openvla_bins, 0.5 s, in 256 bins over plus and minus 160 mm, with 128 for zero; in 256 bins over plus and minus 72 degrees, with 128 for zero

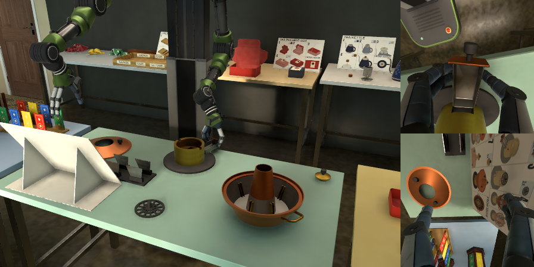R -525 -108 1373, 1 92 40, -36 38 -86, 126, tips 0 -75 146, 12 74 147, -12 74 147. L 62 45 1668, -2 93 38, 76 26 -60, 46, tips 0 32 145, 12 -31 147, -12 -31 147. Base. Camera 736, -1 -92 -40

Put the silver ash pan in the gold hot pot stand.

128 128 128 128 128 128 255 128 128 128 128 128 128 128 128 128 109 137 108 128 128 128 63 128 128 128 128 128 128 128 128 128 128 128 128
